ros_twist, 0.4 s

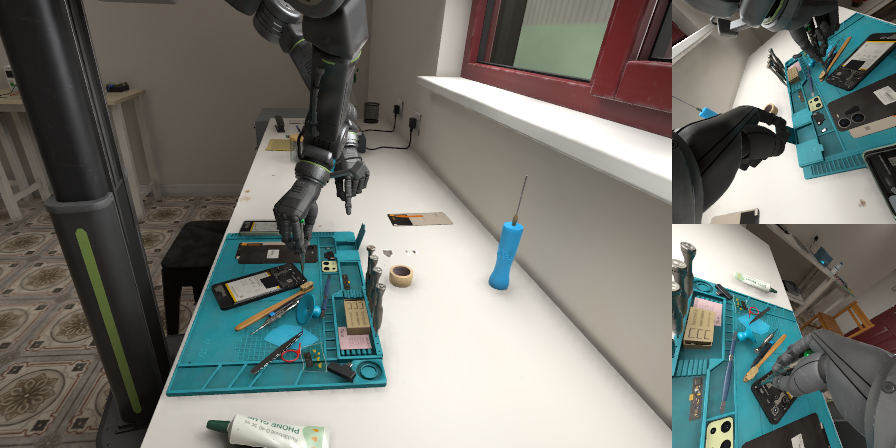R 294 -280 835, 3 -3 -100, -78 -63 0, 1, tips 11 33 104, 21 47 106, 5 44 105, -8 34 52, -18 34 47. L 421 -119 842, -6 0 -100, -13 99 1, 0, tips 28 -65 79, 24 -89 104, 5 -33 54, -8 -32 49, -18 -31 46. Base. Camera 189 -866 1180, 24 86 -45, 96 -26 2

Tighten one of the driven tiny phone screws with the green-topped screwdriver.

right_twist: {linear: {x: 0.000, y: 0.001, z: 0.007}, angular: {x: 0.00, y: 0.00, z: 0.00}}
right_gripper: {position: 0.000}
right_thumb: {thumb_x: 0.000, thumb_y: 0.000, thumb_z: 0.000}
right_index: {index_x: 0.000, index_y: 0.000, index_z: 0.000}
right_middle: {middle_x: 0.000, middle_y: 0.000, middle_z: 0.000}
right_ring: {ring_x: 0.000, ring_y: 0.000, ring_z: 0.000}
right_little: {little_x: 0.000, little_y: 0.000, little_z: 0.000}
left_twist: {linear: {x: 0.000, y: 0.000, z: 0.000}, angular: {x: 0.00, y: 0.00, z: 0.00}}
left_gripper: {position: 0.000}
left_thumb: {thumb_x: 0.000, thumb_y: 0.000, thumb_z: 0.000}
left_index: {index_x: 0.000, index_y: 0.000, index_z: 0.000}
left_middle: {middle_x: 0.000, middle_y: 0.000, middle_z: 0.000}
left_ring: {ring_x: 0.000, ring_y: 0.000, ring_z: 0.000}
left_little: {little_x: 0.000, little_y: 0.000, little_z: 0.000}
cmd_vel: {linear: {x: 0.000, y: 0.000}, angular: {z: 0.000}}
